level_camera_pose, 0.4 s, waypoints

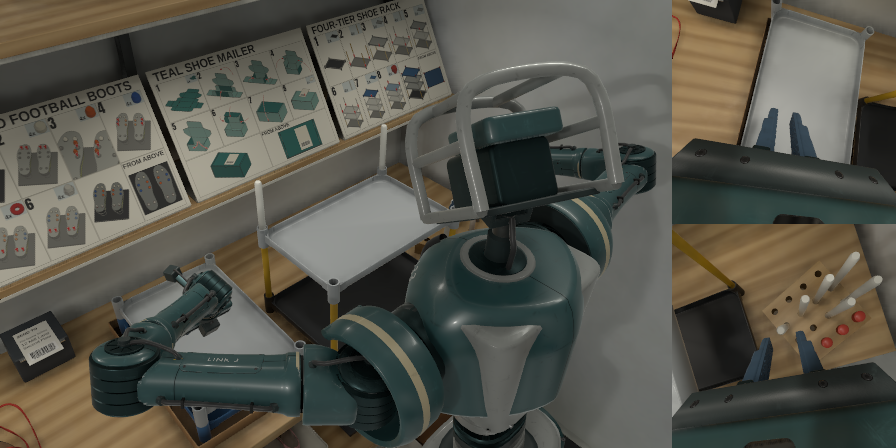R 317 929 1319, -25 89 38, 82 -1 57, 34. L -298 919 883, -35 84 42, 77 0 64, 18. Base. Camera 1127, 0 60 80, 100 1 0
R579732580475589538582499557034 L426730471465584542577500564018 B500500500

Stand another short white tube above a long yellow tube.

R575755584
